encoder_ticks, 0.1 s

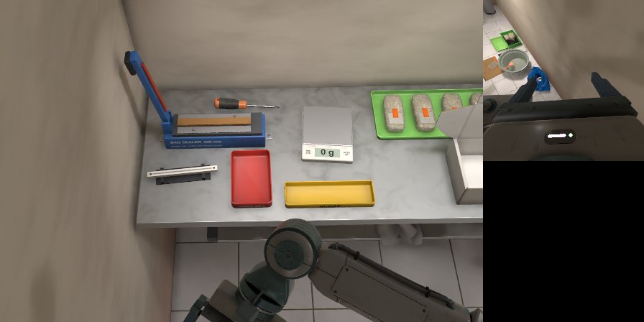R joints -15 -25 -13 108 44 82 87, 317 142 1437, 17 76 -63, 97 -1 24, 110. Torso joints 588. Base. Camera 148 278 2315, 30 -44 -84, -85 -52 -3
1872,1760,1901,3275,2545,2986,3038,110,588,0,0,2048

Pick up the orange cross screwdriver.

1871,1763,1899,3274,2546,2987,3036,110,588,22,-1,2007
